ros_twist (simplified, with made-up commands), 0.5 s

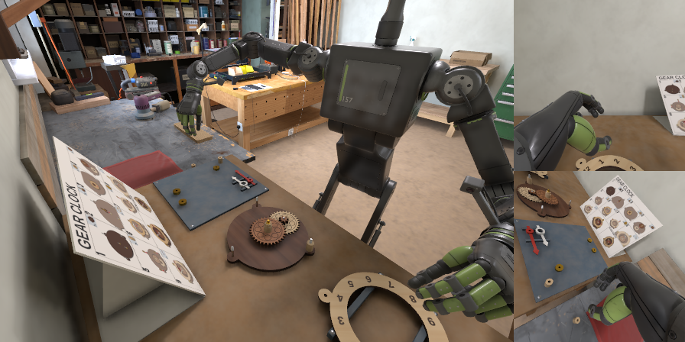R 394 -502 985, -1 1 -100, 89 45 0, 33, tips 15 22 124, 23 70 125, 6 71 125, -10 40 66, -22 39 59. L 564 307 1022, 60 -55 -58, -78 -24 -58, 45, tips 15 -17 124, 24 -77 125, 7 -77 125, -10 -40 66, -21 -39 60. Base. Camera 886 252 1362, -63 -55 -54, -67 75 2

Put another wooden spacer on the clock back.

right_twist: {linear: {x: 0.000, y: -0.086, z: -0.181}, angular: {x: 0.00, y: -0.02, z: 0.00}}
right_gripper: {position: 0.029}
right_thumb: {thumb_x: 0.001, thumb_y: 0.002, thumb_z: 0.002}
right_index: {index_x: 0.000, index_y: 0.001, index_z: -0.001}
right_middle: {middle_x: 0.000, middle_y: -0.001, middle_z: 0.002}
right_ring: {ring_x: 0.000, ring_y: 0.000, ring_z: -0.001}
right_little: {little_x: 0.000, little_y: 0.001, little_z: 0.002}
left_twist: {linear: {x: 0.000, y: -0.001, z: 0.000}, angular: {x: 0.00, y: 0.00, z: 0.00}}
left_gripper: {position: 0.044}
left_thumb: {thumb_x: 0.000, thumb_y: 0.000, thumb_z: 0.000}
left_index: {index_x: 0.000, index_y: 0.000, index_z: 0.000}
left_middle: {middle_x: 0.000, middle_y: 0.000, middle_z: 0.000}
left_ring: {ring_x: 0.000, ring_y: 0.000, ring_z: 0.000}
left_little: {little_x: 0.000, little_y: 0.000, little_z: 0.000}
cmd_vel: {linear: {x: 0.000, y: 0.000}, angular: {z: 0.000}}
